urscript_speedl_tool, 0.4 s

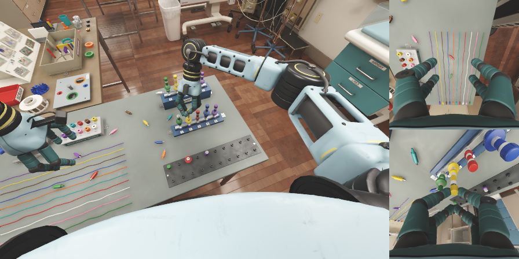R -31 470 352, -15 91 -40, 93 0 -37, 8, tips 19 -12 129, 19 12 131, -19 4 130, -19 -5 130. L -343 355 138, 1 100 0, 35 0 -94, 61, tips 18 38 131, 19 -39 131, -19 -38 131, -19 38 131. Base. Head -10 60. Camera 608, 0 87 50, 100 0 0

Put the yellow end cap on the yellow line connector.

speedl(in_tool([0.011, 0.000, 0.025, 0.00, 0.00, 0.00]), a=5) # right
rq_move(255) # right
set_thumb([0.000, 0.000, 0.000]) # right
set_index([0.000, 0.000, 0.000]) # right
set_middle([0.000, 0.000, 0.000]) # right
set_ring([0.000, 0.000, 0.000]) # right
speedl(in_tool([0.000, 0.001, 0.000, 0.00, 0.00, 0.00]), a=5) # left
rq_move(117) # left
set_thumb([0.000, 0.000, 0.000]) # left
set_index([0.000, 0.000, 0.000]) # left
set_middle([0.000, 0.000, 0.000]) # left
set_ring([0.000, 0.000, 0.000]) # left
set_base([0.000, 0.000, 0.000])
set_head([0.00, 0.00])
